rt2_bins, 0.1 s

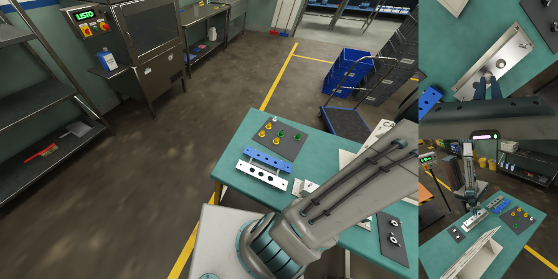R 285 -318 90, 0 0 -100, -86 -51 0, 11. Base. Camera -2 164 688, 62 11 -78, 17 -98 0

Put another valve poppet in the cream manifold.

0 128 128 123 128 128 128 239 128 128 128
